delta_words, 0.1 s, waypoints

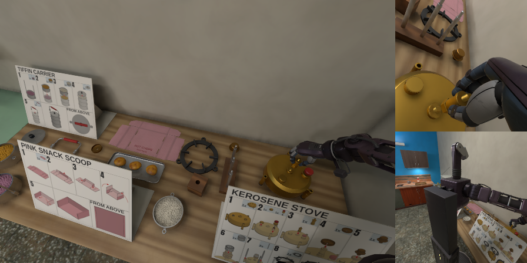R 366 601 332, 0 100 0, -77 0 64, 11, tips 12 28 104, 19 52 105, 5 52 105, -9 36 47, -18 35 43. Base. Camera 757, 0 78 62, 100 0 0

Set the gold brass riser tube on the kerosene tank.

R left 1 down 11 near 1 tipaway 0 close 11t500511496i499494498m501494498r500500500l501499501 B500500500
